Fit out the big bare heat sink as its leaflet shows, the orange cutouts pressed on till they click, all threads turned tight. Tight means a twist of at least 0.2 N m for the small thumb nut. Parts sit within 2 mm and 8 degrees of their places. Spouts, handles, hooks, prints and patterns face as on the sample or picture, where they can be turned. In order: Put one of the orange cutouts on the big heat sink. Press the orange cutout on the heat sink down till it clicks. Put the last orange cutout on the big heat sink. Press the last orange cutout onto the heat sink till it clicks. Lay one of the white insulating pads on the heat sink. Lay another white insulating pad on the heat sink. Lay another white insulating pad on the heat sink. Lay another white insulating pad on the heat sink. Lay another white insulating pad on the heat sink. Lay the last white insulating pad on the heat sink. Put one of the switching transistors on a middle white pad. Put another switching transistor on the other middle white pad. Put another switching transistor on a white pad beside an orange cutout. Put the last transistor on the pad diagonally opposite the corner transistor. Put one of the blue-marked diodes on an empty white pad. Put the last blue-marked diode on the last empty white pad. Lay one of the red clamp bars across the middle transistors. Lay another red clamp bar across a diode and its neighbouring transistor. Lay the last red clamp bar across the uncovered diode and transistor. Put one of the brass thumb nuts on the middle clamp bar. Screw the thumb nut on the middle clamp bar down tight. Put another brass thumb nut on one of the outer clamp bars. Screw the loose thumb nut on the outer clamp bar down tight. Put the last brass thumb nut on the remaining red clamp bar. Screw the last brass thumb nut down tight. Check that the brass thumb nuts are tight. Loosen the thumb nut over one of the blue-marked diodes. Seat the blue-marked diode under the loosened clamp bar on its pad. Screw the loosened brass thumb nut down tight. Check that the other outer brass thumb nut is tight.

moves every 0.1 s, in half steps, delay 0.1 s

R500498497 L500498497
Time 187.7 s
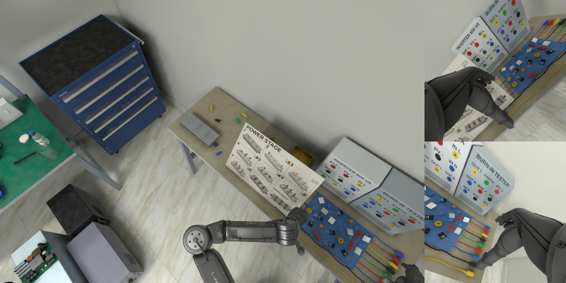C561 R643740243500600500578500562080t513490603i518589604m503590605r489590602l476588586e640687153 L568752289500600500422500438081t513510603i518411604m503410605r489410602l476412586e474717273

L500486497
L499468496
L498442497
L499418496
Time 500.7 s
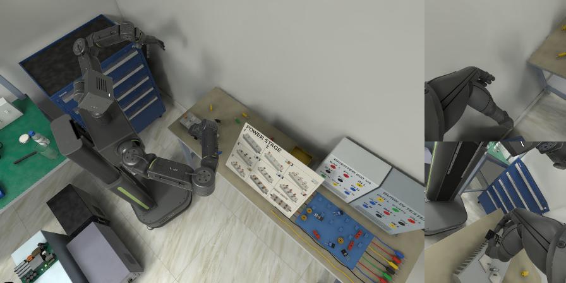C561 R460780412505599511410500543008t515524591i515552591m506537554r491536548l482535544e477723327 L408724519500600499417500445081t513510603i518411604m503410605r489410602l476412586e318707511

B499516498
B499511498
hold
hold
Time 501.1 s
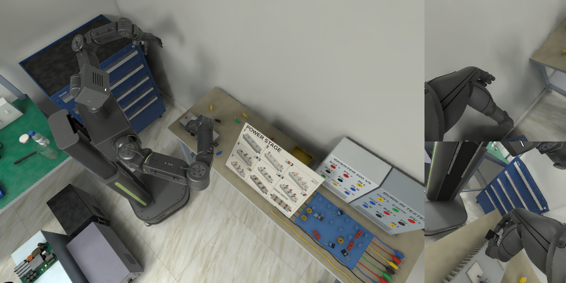C561 R456780417505599511410500543008t515524591i515552591m506537554r491536548l482535544e472723332 L405724524500600499416500445081t513510603i518411604m503410605r489410602l476412586e315707517

hold
hold
hold
hold
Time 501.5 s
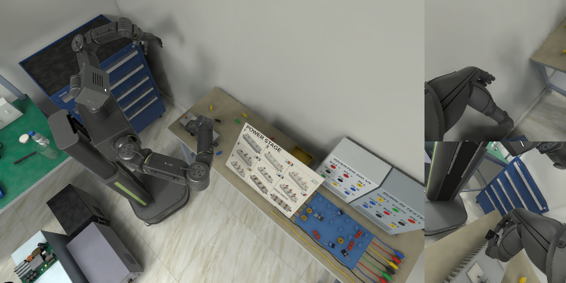C561 R456780416505599511410500543008t515524591i515552591m506537554r491536548l482535544e472723332 L405724524500600500416500446081t513510603i518411604m503410605r489410602l476412586e315707517

R503496511497504503500
R513494524492508506500
R524494547485516511500
R534496564480522514500
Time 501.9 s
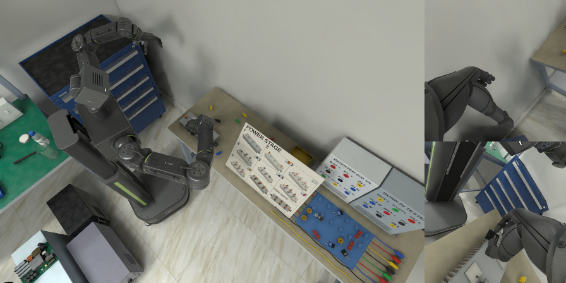C561 R457780417505599510410500544008t515524591i515552591m506537554r491536548l482535544e472723334 L405724524500600500416500445081t513510603i518411604m503410605r489410602l476412586e315707517

R538498573480524516500
R536500571482524516500
R530504561484520515500e511500575
R524512547486518513500
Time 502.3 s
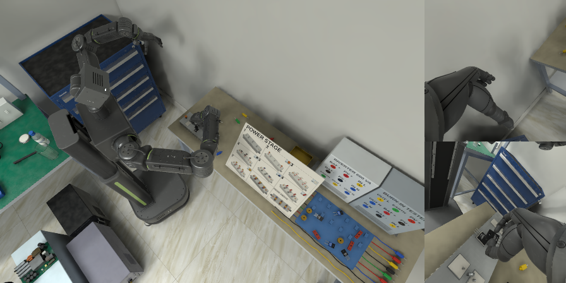C561 R463780429495600497417498556008t515524591i515552591m506537554r491536548l482535544e476724347 L405724524500600500416500445081t513510603i518411604m503410605r489410602l476412586e315707517

R517524533489514510500
R511536521492510506500
R505542512497506503500
R503538503500504502500
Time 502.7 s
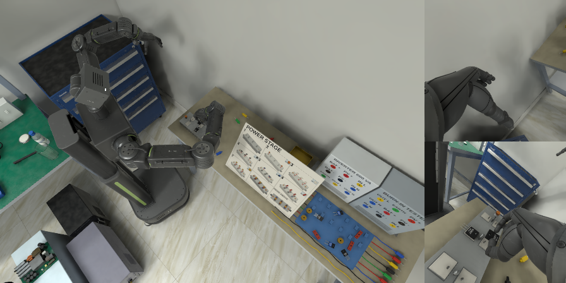C561 R466783436488599491423496563008t515524591i515552591m506537554r491536548l482535544e477725357 L405724524500600500416500445081t513510603i518411604m503410605r489410602l476412586e315707517

R500526498
hold
R499504498
hold
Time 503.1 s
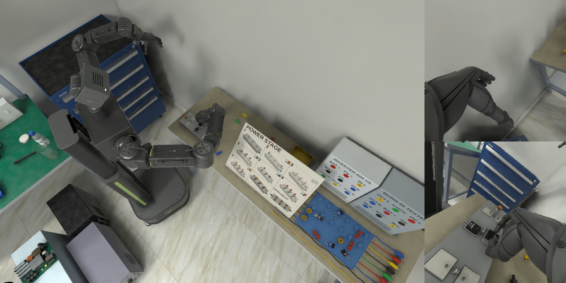C561 R467788437486599490424496565008t515524591i515552591m506537554r491536548l482535544e476728358 L405724524500600500416500445081t513510603i518411604m503410605r489410602l476412586e315707517

hold
R500500498494502499500
R500500498490506498500
R500502498490506498500
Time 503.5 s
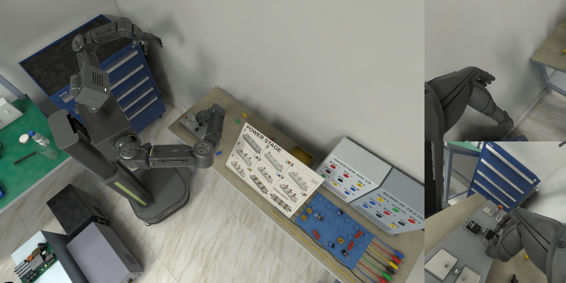C561 R467789437487599489424497565008t515524591i515552591m506537554r491536548l482535544e476728358 L405724524500600499416500445081t513510603i518411604m503410605r489410602l476412586e315707517

R499504498
R499504498
R499504498
hold
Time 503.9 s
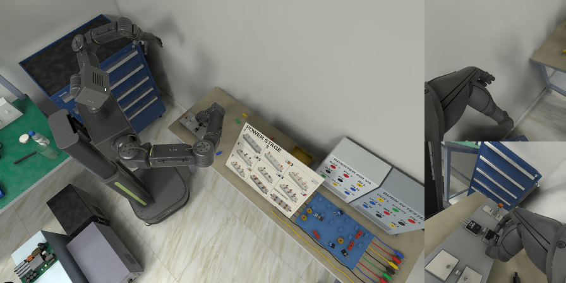C561 R467789437487598486426500567008t515524591i515552591m506537554r491536548l482535544e476728359 L405724524500600499416500445081t513510603i518411604m503410605r489410602l476412586e315707517

hold
hold
hold
R498504500500494500500
R498508500500490500500
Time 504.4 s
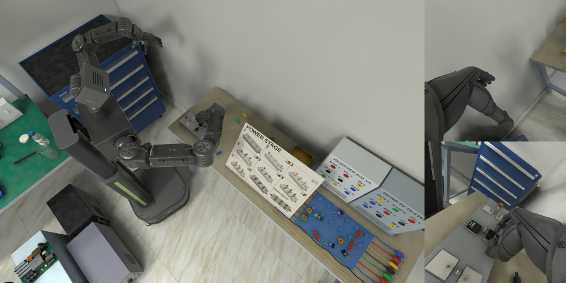C561 R467790437487598486426500567008t515524591i515552591m506537554r491536548l482535544e476728359 L405724524500600499416500445081t513510603i518411604m503410605r489410602l476412586e315707517

R498508500500490500500
R499506498
hold
Ri501497499
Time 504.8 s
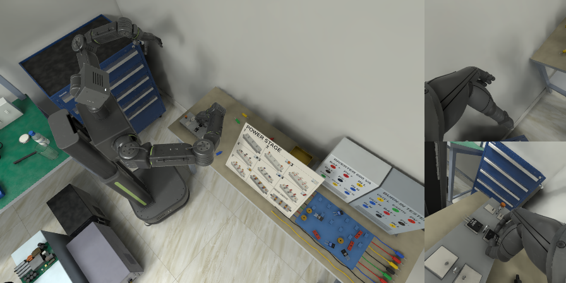C561 R467791437488598485423500563008t515523591i515552591m506537554r491536548l482535544e476729361 L405724524500600499416500445081t513510603i518411604m503410605r489410602l476412586e315707517

Rt500501500i500499500
Rt500499500i500501500
Rt500498500
Rt500497500i500502500
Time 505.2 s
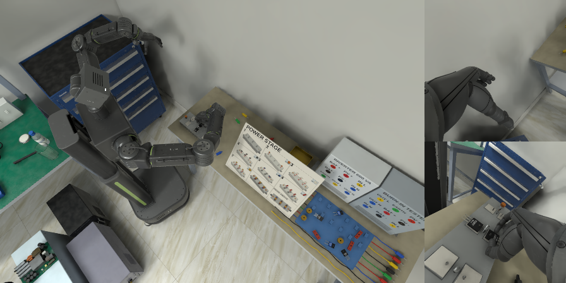C561 R467791437488598485422500563008t515523591i515552591m506537554r491536548l482535544e476729361 L405724524500600499416500445081t513510603i518411604m503410605r489410602l476412586e315707517

Rt499497500i499506500m500499503r500498502l500500501
Rm500500505r500498503l500500503
Rt500500499m500500505r500499505
Rm499500505r500500504l500498504
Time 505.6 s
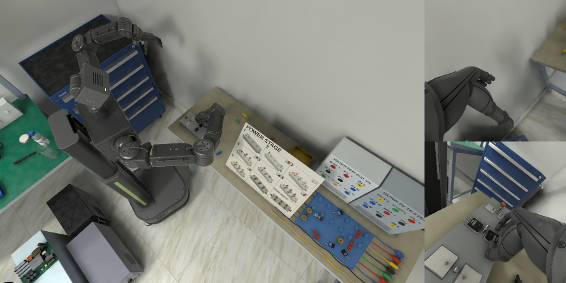C561 R467791437488598485423500563014t514520591i514557591m506537558r491534550l482535546e476729361 L405724524500600499416500445081t513510603i518411604m503410605r489410602l476412586e315707517

R499494498r500500503
R499486498l501499502
R499470498m500500501r500500502l501500501
R499456498e502474500
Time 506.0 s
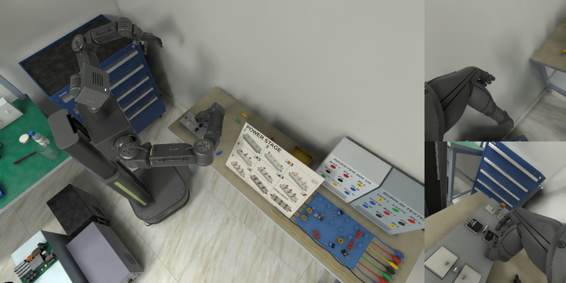C561 R467791437488598485423500563014t514521590i514558591m505537561r492534554l482533549e476729361 L405724524500600499416500445081t513510603i518411604m503410605r489410602l476412586e315707517

R495446495l500500501
R491444494
R481454487
R470464480
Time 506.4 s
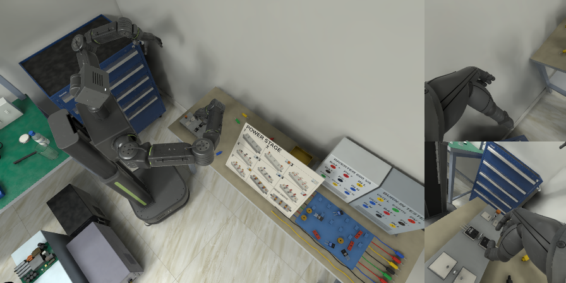C561 R466782436488598485423500563014t514521590i514558591m505536562r492534555l482533550e477724359 L405724524500600499416500445081t513510603i518411604m503410605r489410602l476412586e315707517

R458478469
R445488462
R431496452e497490454 Le502500500
R422500448e495490453
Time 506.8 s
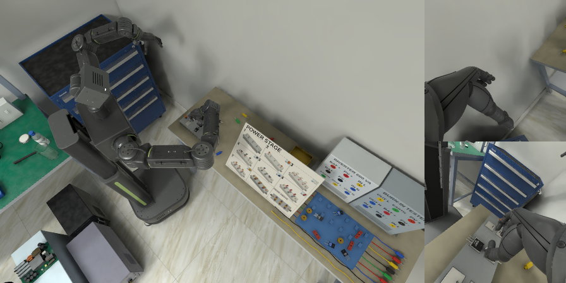C561 R459778431488598485423500563014t514521590i514558591m505536562r492534555l482533550e476722354 L405724524500600499416500445081t513510603i518411604m503410605r489410602l476412586e315707517

R426500451e494492457
R438500458e494494466
R461500474e497498481
hold
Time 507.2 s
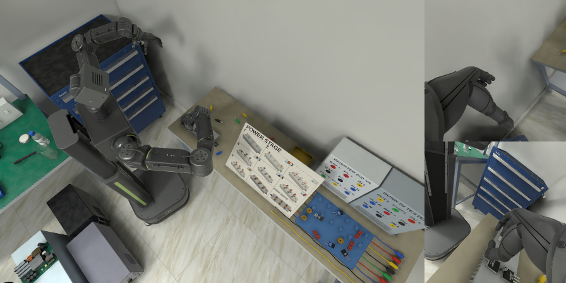C561 R447778424488598486423500563014t514521590i514558591m505536562r492534555l482533550e475720346 L405724524500600499416500445081t513510603i518411604m503410605r489410602l476412586e315707517

hold
R499500498
hold
hold
B500497500
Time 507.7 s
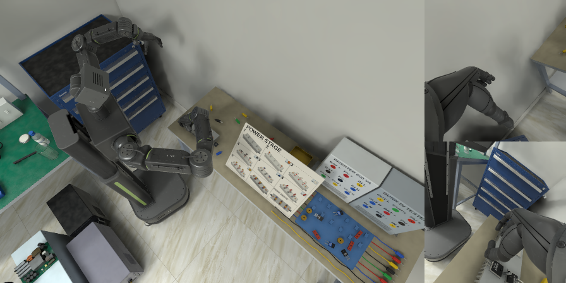C561 R446778423488598485423500563014t514521590i514558591m505536562r492534555l482533550e475720345 L405724524500600499416500445081t513510603i518411604m503410605r489410602l476412586e315707517

B500492501
B501485502
B502479503
B502473504
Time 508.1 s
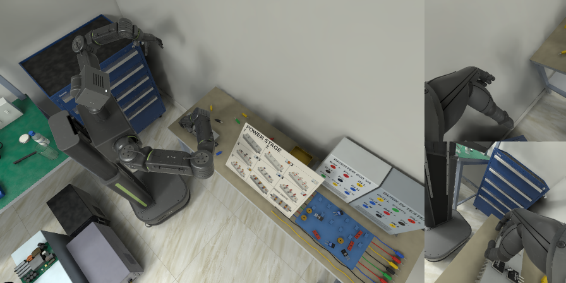C561 R448778421488598485422500563014t514521590i514558591m505536562r492534555l482533550e477720343 L407724521500600499416500445081t513510603i518411604m503410605r489410602l476412586e316707515

B502468505
B502462506
B503456507
B503451507
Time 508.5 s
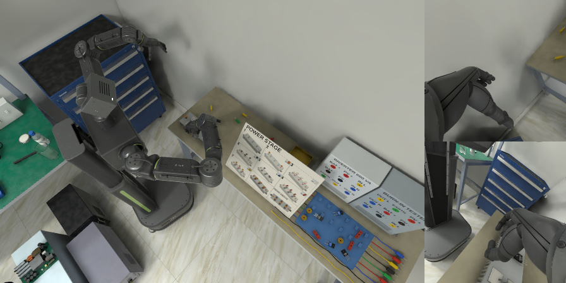C561 R455778412488598485422500562014t514521590i514558591m505536562r492534555l482533550e485720334 L412724513500600499417500444081t513510603i518411604m503410605r489410602l476412586e322707504

B504447508
B504443508
B504438509
B504434509
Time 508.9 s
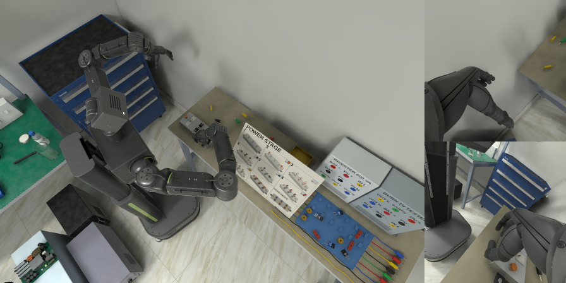C561 R469778395489598485420500560014t514521590i514558591m505536562r492534555l482533550e499720320 L424724494500600499418500442081t513510603i518411604m503410605r489410602l476412586e333707487

B505431510
B505428511
B505426511
B505424511
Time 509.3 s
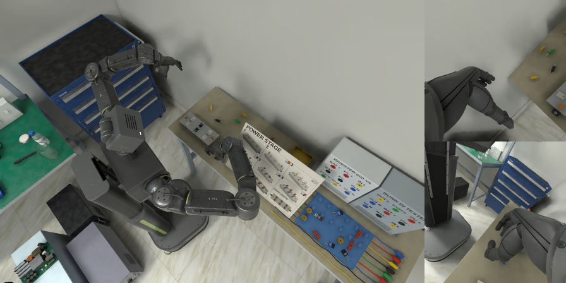C561 R486778376489598484418500558014t514521590i514558591m505536562r492534555l482533550e518720302 L438724473500600499420500440081t513510603i518411604m503410605r489410602l476412586e347707464

B505423511
B506422512
B506421512
B506421512
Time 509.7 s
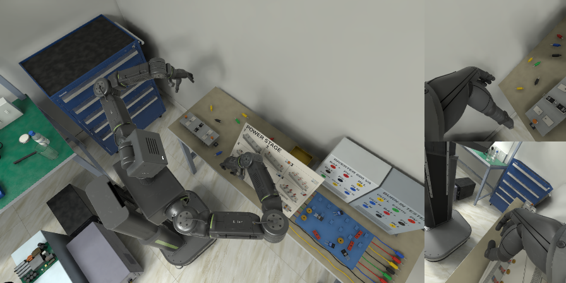C561 R506778355490598484416500555014t514521590i514558591m505536562r492534555l482533550e540720282 L455724451500600500422500437081t513510603i518411604m503410605r489410602l476412586e364707438

B505422512
B505423511
B505424511
B505426511
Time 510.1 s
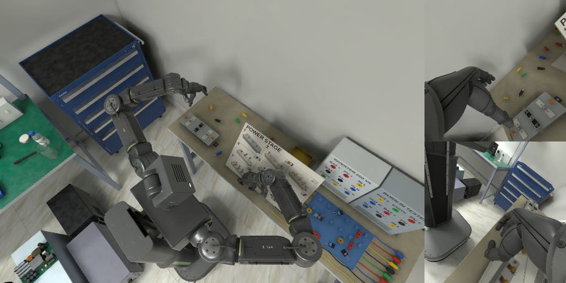C561 R526778334490598484415500552014t514521590i514558591m505536562r492534555l482533550e563720263 L472724429500600500424500435081t513510603i518411604m503410605r489410602l476412586e381707413

B505429511
B505432510
B505435509
B504438509
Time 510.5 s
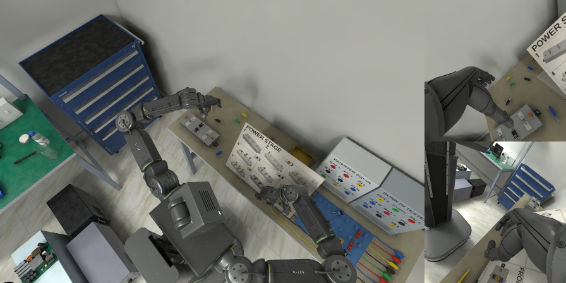C561 R546778316490598484413500550014t514521590i514558591m505536562r492534555l482533550e585720246 L489724409500600500426500432081t513510603i518411604m503410605r489410602l476412586e399707390

B503442508
B503447508
B503453507
B503458507
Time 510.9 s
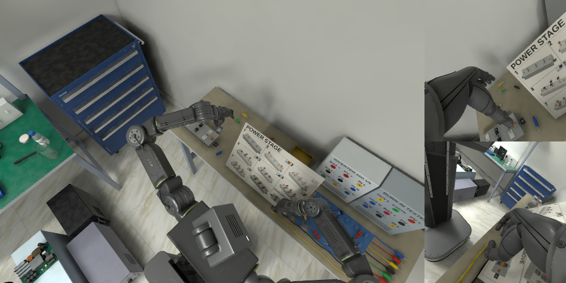C561 R561778302491598484412500548014t514521590i514558591m505536562r492534555l482533550e603720232 L503724393500600500428500431081t513510603i518411604m503410605r489410602l476412586e413707372

B503463505
B502468505
B502474504
B501480503
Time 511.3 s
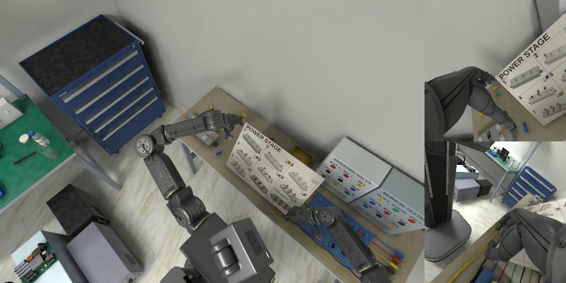C561 R572778294491598483411500546014t514521590i514558591m505536562r492534555l482533550e615720224 L512724384500600500429499430081t513510603i518411604m503410605r489410602l476412586e423707361

B501486502
B500493501
hold
hold
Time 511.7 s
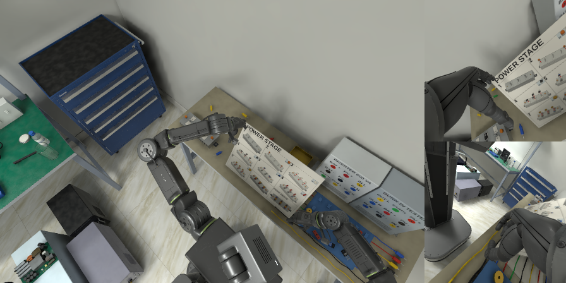C561 R575778290491598483411500546014t514521590i514558591m505536562r492534555l482533550e620720220 L515724381500600500429500429081t513510603i518411604m503410605r489410602l476412586e427707356

R515504492502494496500t499497500i499503500
R539510479505488494500
R575518460509478491500t499497500
R601524447512470488500i500501500
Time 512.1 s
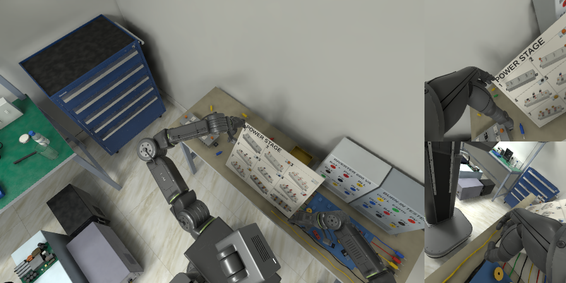C561 R578779289494599485409501542018t514518590i514561591m505537562r492534555l482533550e620721219 L514724381500600499429500429081t513510603i518411604m503410605r489410602l476412586e427707356

R623530435516464485500e495512442
R637534428519460483500e494508439
R645538425521456484500e494498444
R646538424521456484500e494486457 Le500498500
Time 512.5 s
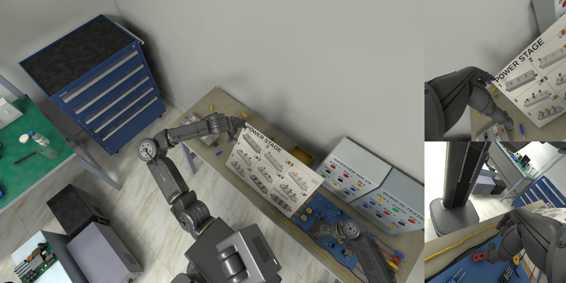C561 R599784279504600494403505523019t513517590i514561591m505537562r492534555l482533550e619723209 L514724381500600499429500429081t513510603i518411604m503410605r489410602l476412586e427707356

R637534428520458485500e494484471
R624530436519462487500e495482482
R598524449515470492500
R571516463510478494500
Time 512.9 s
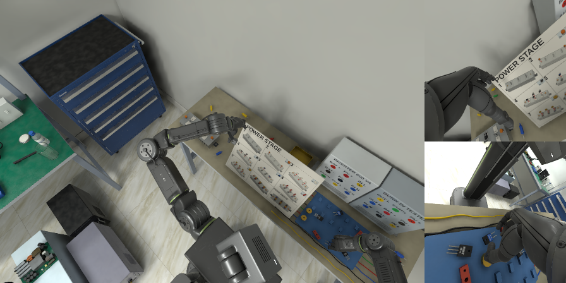C561 R622790268511599509401511500019t513517590i514561591m505537562r492534555l482533550e618721202 L514724381500600499429500429081t513510603i518411604m503410605r489410602l476412586e427707356

R542508478506488496500
hold
R504500495501498498500
hold
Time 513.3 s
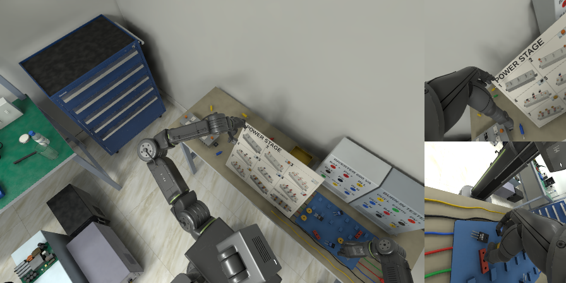C561 R630792265511598513401512493019t513517590i514561591m505537562r492534555l482533550e618721201 L514724381500600500429500429081t513510603i518411604m503410605r489410602l476412586e427707356

hold
R498508499494500499500
R498518499486500498500
R497528501481500498500
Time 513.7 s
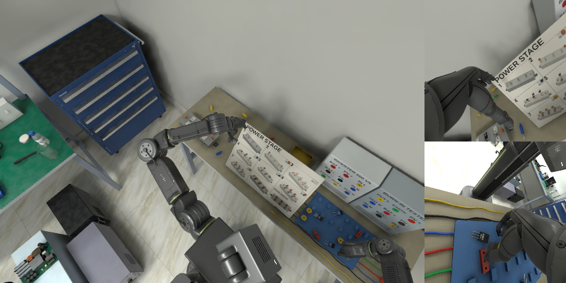C561 R630793265512599511401513493019t513517590i514561591m505537562r492534555l482533550e618721201 L514724381500600500429500429081t513510603i518411604m503410605r489410602l476412586e427707356

R497534501479500497500
R498532499
R498528499
R497520496
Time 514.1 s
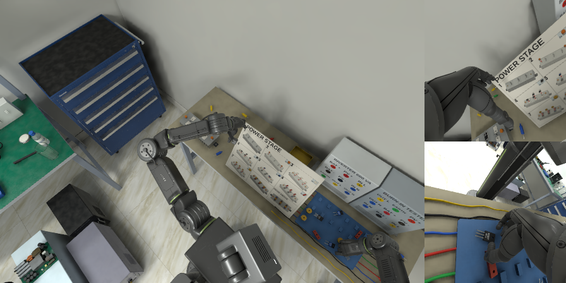C561 R630798265513599501401513492019t513517590i514561591m505537562r492534555l482533550e619722207 L514724381500600499429500429081t513510603i518411604m503410605r489410602l476412586e427707356

R499514497
R499508497
hold
hold
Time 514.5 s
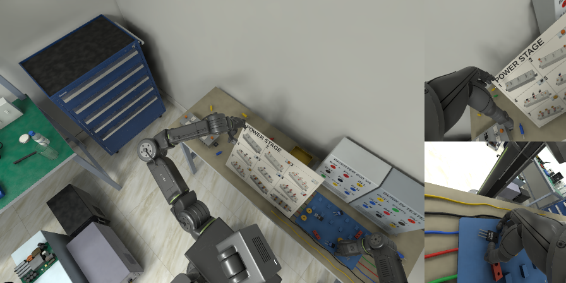C561 R630801264513599501401513492019t513517590i514561591m505537562r492534555l482533550e619724208 L514724381500600500429500429081t513510603i518411604m503410605r489410602l476412586e427707356

Rt501505500i500496501
hold
Ri501496501
Rt500502500i500495500
Rt500502500i500495500
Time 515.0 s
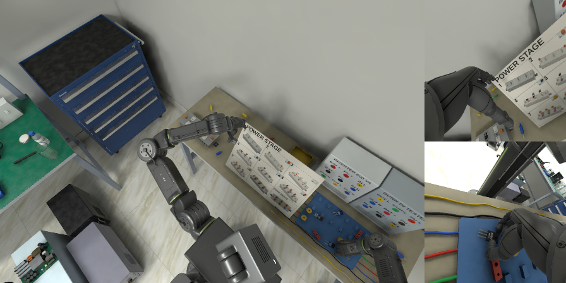C561 R629801264513599501401513492013t514521590i514557591m505537562r492534555l482533550e619724208 L514724381500600499429500429081t513510603i518411604m503410605r489410602l476412586e427707356

Rt500502500i500495500
Rt500503500i500495500
Ri500501500
Rt500503501i500501500
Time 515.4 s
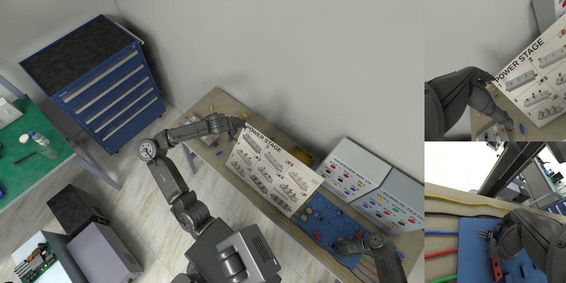C561 R630801264513599501401513492007t514524590i515552592m505536562r492534555l482533550e619724208 L514724381500600499429500429081t513510603i518411604m503410605r489410602l476412586e427707356

hold
Rt501503501
hold
hold
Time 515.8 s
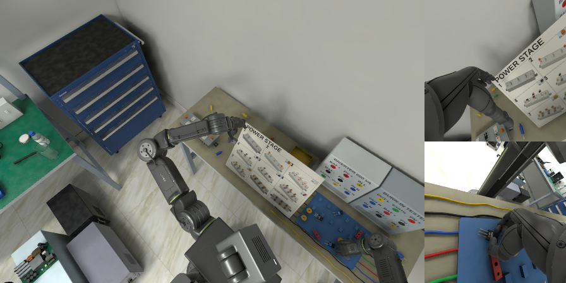C561 R630801264514599501401514492005t514528590i515554592m505536562r492534555l482533550e619724208 L514724381500600500429500429081t513510603i518411604m503410605r489410602l476412586e427707356

Rt500502501
hold
hold
Rt500502501
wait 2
Rt501501501
